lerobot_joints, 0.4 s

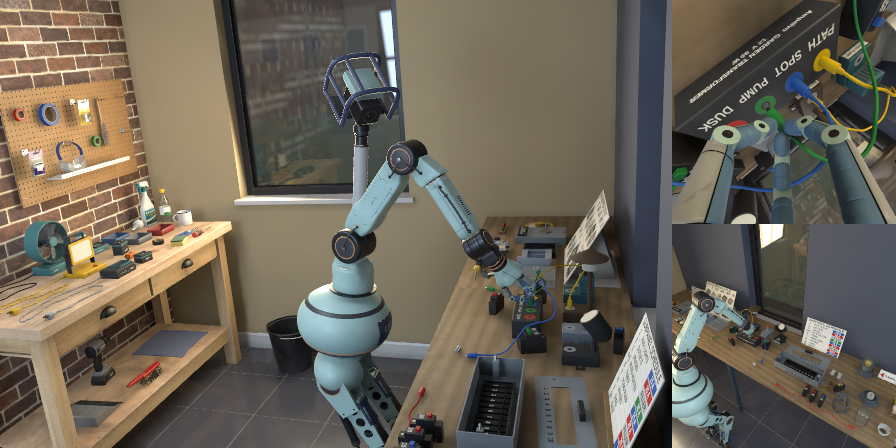R joints 14 24 115 84 29 -121, 557 -29 117, 56 33 -76, 65 41 64, 7, tips 0 -17 147, 12 2 144, -5 0 141. Torso joints 289. Base. Camera 695 -1974 908, -35 90 -26, 94 34 -10
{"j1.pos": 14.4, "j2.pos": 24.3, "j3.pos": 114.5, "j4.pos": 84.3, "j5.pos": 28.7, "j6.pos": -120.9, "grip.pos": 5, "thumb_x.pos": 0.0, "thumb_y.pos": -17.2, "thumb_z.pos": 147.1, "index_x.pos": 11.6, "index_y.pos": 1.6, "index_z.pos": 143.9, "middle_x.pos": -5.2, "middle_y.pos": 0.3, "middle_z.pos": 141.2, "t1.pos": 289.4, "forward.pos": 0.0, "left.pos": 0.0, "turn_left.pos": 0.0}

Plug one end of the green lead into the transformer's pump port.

{"j1.pos": 14.2, "j2.pos": 25.9, "j3.pos": 113.9, "j4.pos": 86.2, "j5.pos": 28.5, "j6.pos": -122.9, "grip.pos": 0, "thumb_x.pos": 0.0, "thumb_y.pos": -16.1, "thumb_z.pos": 146.9, "index_x.pos": -1.5, "index_y.pos": 0.4, "index_z.pos": 137.9, "middle_x.pos": 9.2, "middle_y.pos": -3.5, "middle_z.pos": 131.2, "t1.pos": 289.5, "forward.pos": 0.0, "left.pos": 0.0, "turn_left.pos": 0.0}
